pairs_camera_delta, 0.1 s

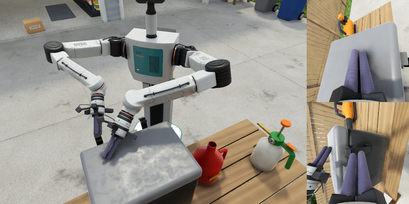R -265 148 948, 8 95 -30, -88 21 43, 9. L -189 213 791, -43 88 -20, -60 -12 79, 8. Camera 1056, -1 -75 -66

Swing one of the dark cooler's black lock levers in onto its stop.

R: position x=+8 y=+7 z=-23 rotation rx=+0.0 ry=+0.0 rz=-0.1 grip=-9 | L: position x=+1 y=+21 z=+18 rotation rx=+2.6 ry=+1.0 rz=-1.1 grip=-8
